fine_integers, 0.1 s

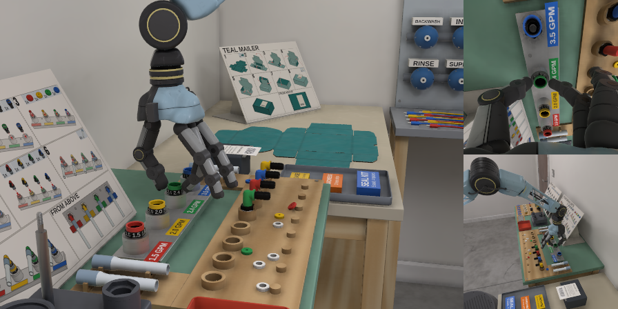R 808 -257 56, -4 4 -100, -86 52 5, 30, tips 0 -28 175, 30 100 174, 0 25 177, -30 99 174. Camera 845 692 375, -14 -95 -28, -99 15 0
80809,-25735,5607,15359,-27192,-815,3007,0,-2810,17454,3034,9980,17428,0,2528,17706,-3034,9859,17425

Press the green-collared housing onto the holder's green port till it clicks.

80797,-25790,5573,15354,-27193,-813,3862,0,-3210,17554,3034,11980,16129,0,2941,17751,-3034,11459,16425
